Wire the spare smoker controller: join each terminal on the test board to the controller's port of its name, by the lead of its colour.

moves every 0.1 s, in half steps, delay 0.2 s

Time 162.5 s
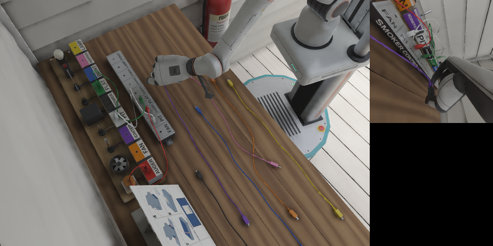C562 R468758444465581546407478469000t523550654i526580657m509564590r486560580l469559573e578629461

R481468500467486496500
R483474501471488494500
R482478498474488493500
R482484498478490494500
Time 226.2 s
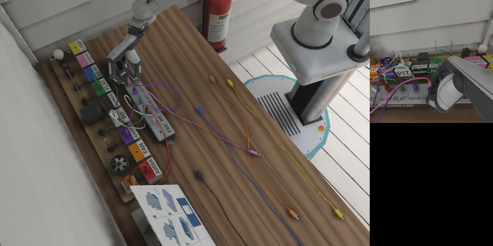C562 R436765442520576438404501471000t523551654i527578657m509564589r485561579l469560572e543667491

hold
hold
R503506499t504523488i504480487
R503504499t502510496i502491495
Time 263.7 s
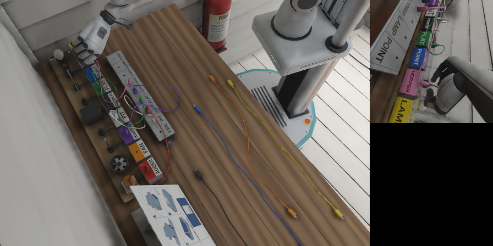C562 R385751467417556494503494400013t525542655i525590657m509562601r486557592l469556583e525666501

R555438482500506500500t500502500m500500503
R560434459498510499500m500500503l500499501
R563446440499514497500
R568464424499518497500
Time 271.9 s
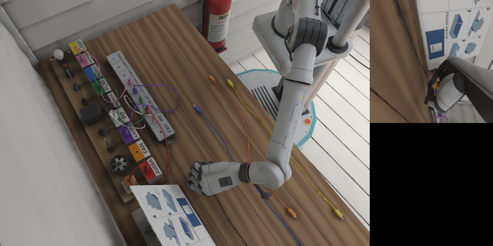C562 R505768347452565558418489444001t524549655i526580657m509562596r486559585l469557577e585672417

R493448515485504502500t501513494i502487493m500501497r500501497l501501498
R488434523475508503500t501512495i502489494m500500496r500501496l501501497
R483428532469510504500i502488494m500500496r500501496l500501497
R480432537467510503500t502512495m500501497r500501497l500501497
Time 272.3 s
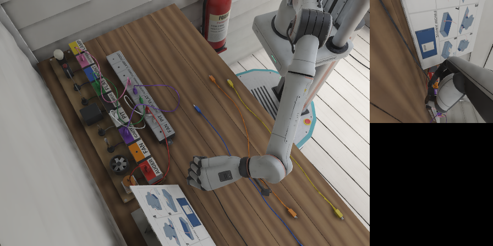C562 R504758349452571552417481448000t523549654i526579657m509563593r486559583l470558576e585661422

R476436544467512503500m500501497
R471444550467512503500m500501498r499502498
R463456560466510505500l500501499
R459468566466510505500
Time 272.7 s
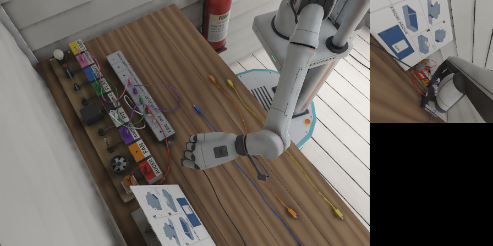C562 R497744359453582533414465464001t523550654i526579657m509564589r486561580l469559573e584644433

R455478573467510503500
R453486577467510503500
R452494578466510505500
R449498584466510505500
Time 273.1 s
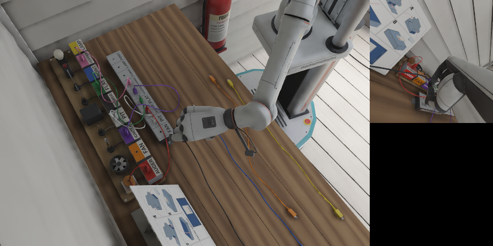C562 R487741374452586514413455480001t523550654i526579657m509564589r485561579l468560572e582633446

R445498586467510503500t502514494i502487493
R444498588467510501500t502512495i502488494
R443500589468508499500
R444498592468508499500
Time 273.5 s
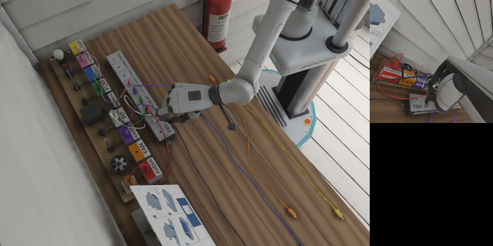C562 R476741389451587497413451496001t523550654i526579657m509564589r485561579l468560572e578627456

R442498594469510497500t502515493i503486492
R442498591470510496500t503518492i504483490
R440498590471508494500t503520490i504481488
R442500591473508490500t504523489i505479487
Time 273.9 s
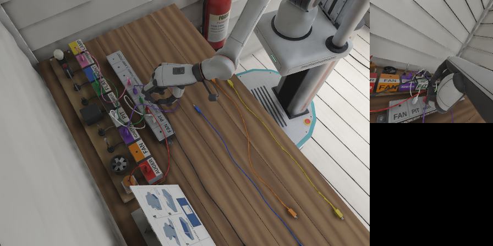C562 R461741410453585477412455515000t523550654i526579657m509564589r485561579l468560572e572624467

R441498593474510489500t504525487i505477485
R442496591474510489500t505526486i506475483
R443496589473510486500
R443500589474512484500
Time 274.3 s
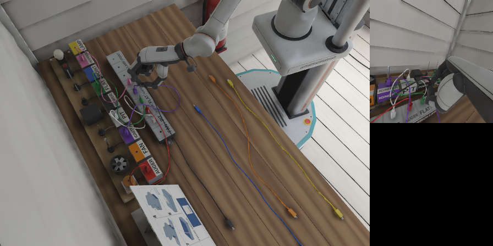C562 R449741429459583462410468529000t523550654i526579657m509564589r485561579l468560572e567623477

R445504586475512483500
R449510579475510483500
R456522572477510484500
R461534563479512485500
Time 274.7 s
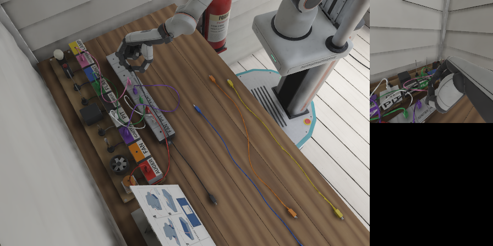C562 R438743445466580451409486539000t523550654i526579657m509564589r485561579l468560572e560625486

R473546547482510487500
R483552532487508490500
R491548518493506496500
R495536509
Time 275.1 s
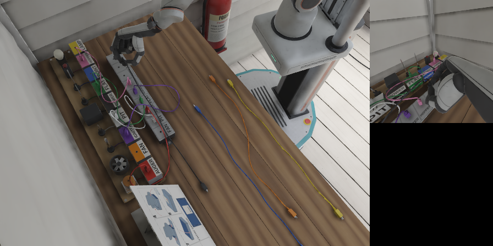C562 R432753455471576442411502546000t523550654i526579657m509564589r485561579l468560572e551631491

R500524504500502500500
R501512503t504523488i505477485
R502504501
Rt504519490i504481488m500501498r500501498l500500499
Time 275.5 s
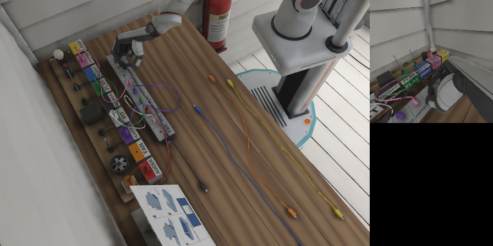C562 R431759457471576441412503547000t523550654i526579657m509564589r485561579l468560572e547635491

Rt503515493i503485491m500501497r500501497l500501498
Rt502512495i502488493m500501498r500501498
Rm500500501r500500501l501500500
Rl501499501
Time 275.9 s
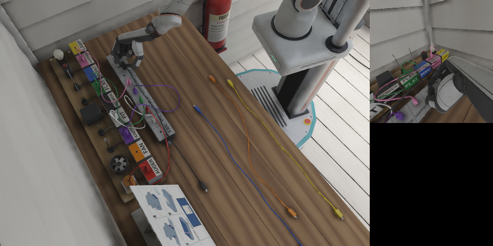C562 R431759457471576442412503547001t523550654i526579657m509565587r485562577l468561570e547635491

R503498499
hold
R503498499
hold
hold
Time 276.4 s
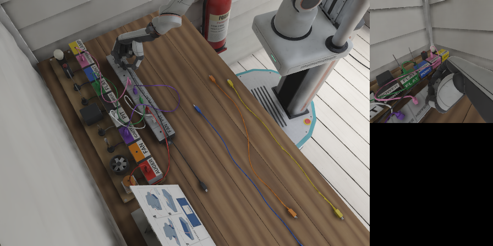C562 R431759456471576442412503547001t523550654i526579657m509565588r486562579l468560571e547635491

R500504493
R497508486
R494514482502500501500
R495518485503500502500
R498520492
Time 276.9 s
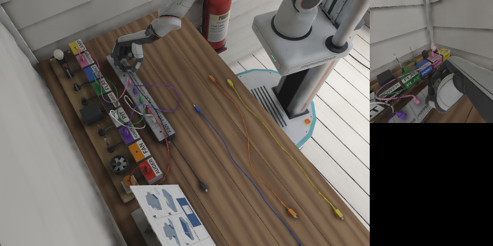C562 R430762453471576442412502547001t523550654i526579657m509565588r486562579l468560571e545636489

R499516497
R502508501
R502508501t503515494i503485492m500499501l501500501
Rt503517492i503483490
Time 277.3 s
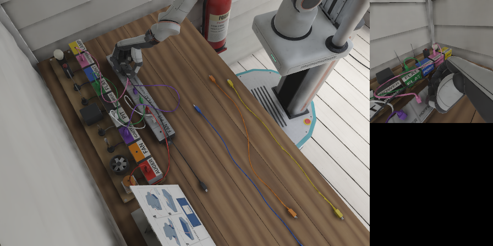C562 R429765453470576443412501547001t523550654i526579657m509565588r486562579l468560571e543638488

Rt503520490i504481488
Rt504522489i505479487
Rt504525487i505476485
R503506499t504526487i505475484
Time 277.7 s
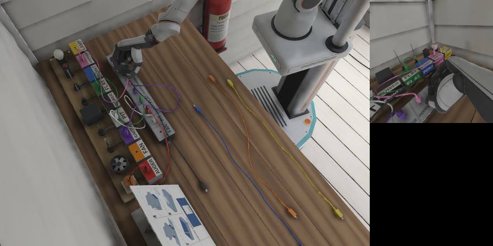C562 R429765453470576443412501547000t523550654i526579657m509564589r486562579l468560572e543639488

R503510499
R501516498
R501518498
R501522498
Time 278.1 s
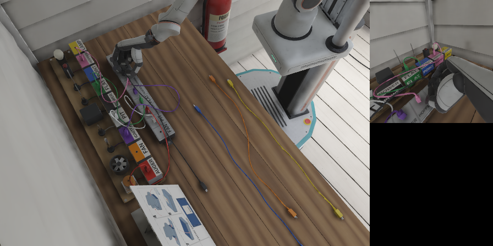C562 R429765453470576443412501548000t523550654i527579657m509564589r486562579l468560572e543639488

R501520498
R501522498
hold
R501522498
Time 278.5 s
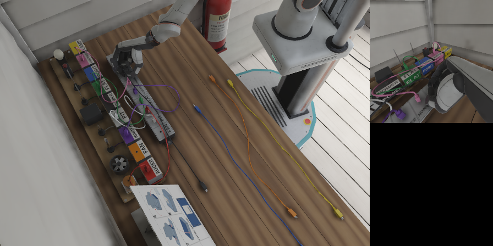C562 R429766453470576443412501547000t523550654i527579657m509564589r486562579l468560572e542640488

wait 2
R501514498
R501506498
R501498498
R503492499
R503492499
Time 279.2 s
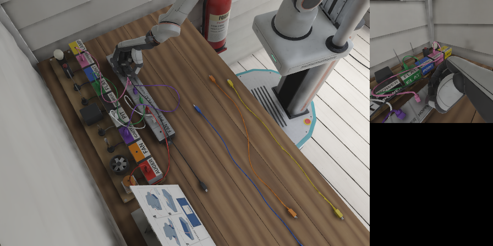C562 R429766453470576443412501548000t523550654i527579657m509564589r486562579l468560572e543639488

hold
hold
R500500500
R500508500t506525486i505474482
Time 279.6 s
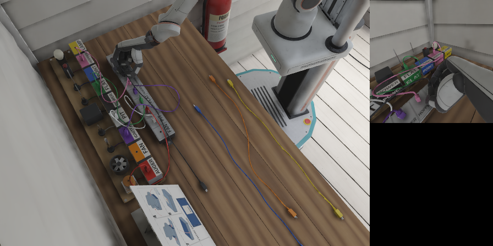C562 R429766453470576443412501548000t522551655i527579658m509564589r486562579l468560572e543639488

R500516500
R501522498
hold
Rt505526487i505476484
